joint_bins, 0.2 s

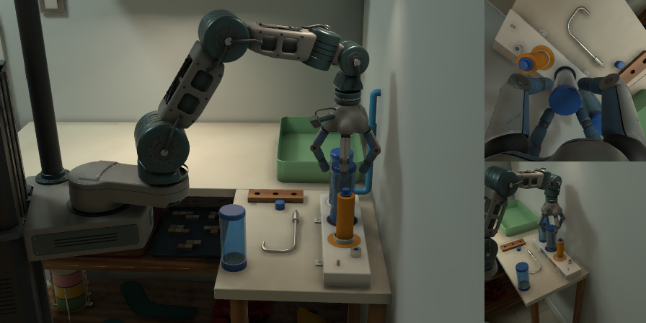R joints 27 -28 26 86 0 69 -69, 631 -65 179, -1 0 -100, 34 94 0, 68, tips 0 -43 157, 44 0 157, 0 43 157, -44 0 157. Torso joints 578. Base. Camera 150 -1413 812, 16 90 -40, 98 -19 -3

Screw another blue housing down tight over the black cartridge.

136 118 131 124 127 129 47 109 128 128 128 128 128 128 128 128 128 128 128 128 128 128 128 128
